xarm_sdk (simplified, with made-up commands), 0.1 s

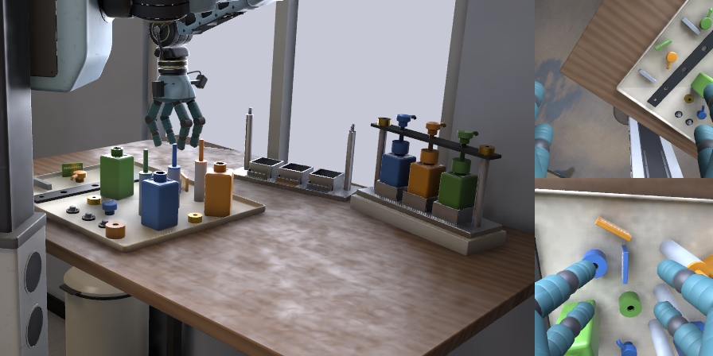R 421 -193 117, -5 -7 -100, -54 -83 9, 44, tips 19 -28 131, 19 32 131, -19 32 131, -19 -32 131. L 471 145 356, 0 0 -100, 0 -100 0, 112, tips 19 66 131, 19 -66 131, -19 -66 131, -19 66 131. Base. Camera -1052 -500 478, 96 8 -28, 9 -99 6
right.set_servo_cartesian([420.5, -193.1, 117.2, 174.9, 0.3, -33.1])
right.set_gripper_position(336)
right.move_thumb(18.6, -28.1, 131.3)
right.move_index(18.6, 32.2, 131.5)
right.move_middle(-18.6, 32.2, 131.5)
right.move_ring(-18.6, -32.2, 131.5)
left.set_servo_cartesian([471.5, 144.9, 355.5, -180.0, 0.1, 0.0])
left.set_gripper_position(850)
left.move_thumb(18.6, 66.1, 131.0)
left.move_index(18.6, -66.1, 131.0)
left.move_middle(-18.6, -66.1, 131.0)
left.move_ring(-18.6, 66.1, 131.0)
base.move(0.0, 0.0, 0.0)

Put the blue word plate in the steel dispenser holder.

right.set_servo_cartesian([412.5, -185.2, 79.7, 175.4, 0.1, -33.0])
right.set_gripper_position(167)
right.move_thumb(18.6, -16.1, 131.3)
right.move_index(18.6, 19.2, 131.4)
right.move_middle(-18.6, 19.2, 131.5)
right.move_ring(-18.6, -19.2, 131.4)
left.set_servo_cartesian([471.6, 144.8, 355.4, -180.0, 0.1, 0.0])
base.move(-0.1, 0.2, 0.0)
